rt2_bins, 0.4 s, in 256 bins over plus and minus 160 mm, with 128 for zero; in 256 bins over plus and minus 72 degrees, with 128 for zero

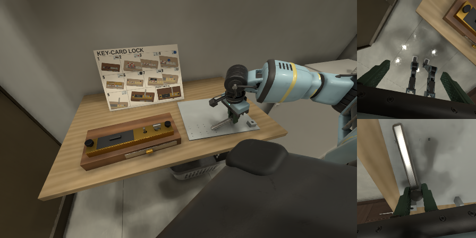R 362 -519 52, -9 -26 -96, 94 -34 0, 23. L 404 154 283, 0 0 -100, 0 -100 0, 110. Base. Head -40 43. Camera 198 -54 450, 55 -47 -69, -65 -76 0

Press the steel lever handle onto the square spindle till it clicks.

0 149 171 169 141 120 104 252 128 128 128 128 128 128 0 128 128 128 128 128
